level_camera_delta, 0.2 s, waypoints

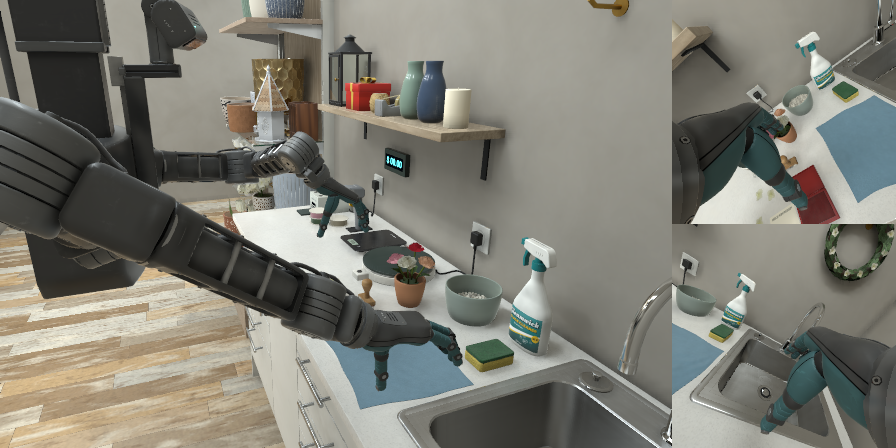R 122 445 608, 31 94 16, 90 -35 25, 96, tips 15 -12 123, 21 106 124, 4 106 125, -13 107 122. L 18 385 1069, 0 100 0, -93 0 -36, 96, tips 15 12 123, 21 -106 124, 4 -106 125, -13 -107 122. Base. Camera 1571, 0 33 94, 100 0 0

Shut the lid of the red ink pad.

R517507516502509494500 L500500500 B500500500
